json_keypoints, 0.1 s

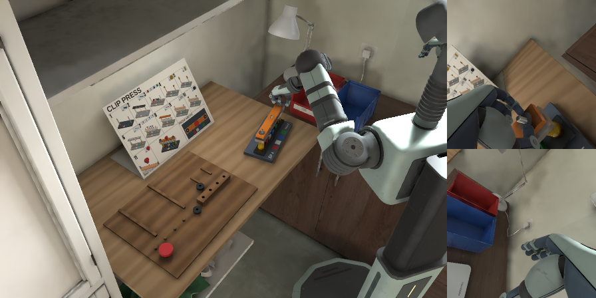R 428 -350 317, 0 0 -100, 100 0 0, 81, tips 13 -10 103, 18 89 104, 3 90 105, -11 90 102. L 598 160 115, 0 0 -100, -69 -72 0, 11, tips 14 -23 91, 15 -54 92, 5 -38 54, -8 -35 49. Base. Camera -574 757 1091, 70 -21 -69, -30 -95 0
{"right": {"points": [427.9, -349.9, 437.3, 377.3, -350.0, 317.4, 477.9, -350.0, 317.2], "thumb": [12.6, -10.4, 103.3], "index": [17.7, 89.0, 104.3], "middle": [3.3, 89.6, 105.3], "ring": [-10.5, 89.9, 102.2]}, "left": {"points": [597.6, 160.5, 234.8, 587.3, 149.3, 114.8, 608.4, 171.5, 114.8], "thumb": [14.2, -22.7, 90.9], "index": [14.6, -54.4, 91.9], "middle": [5.2, -37.6, 53.8], "ring": [-8.1, -35.1, 48.6]}, "base": [0.0, 0.0, 0.000]}

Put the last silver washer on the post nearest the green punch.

{"right": {"points": [428.0, -350.0, 437.2, 377.4, -350.1, 317.4, 478.0, -350.0, 317.1]}, "left": {"points": [597.5, 160.5, 234.8, 586.8, 148.6, 114.8, 608.8, 171.7, 114.8], "thumb": [14.2, -21.7, 90.7], "index": [14.8, -55.3, 91.7], "middle": [5.2, -37.1, 54.1]}, "base": [-0.1, 0.2, 0.000]}
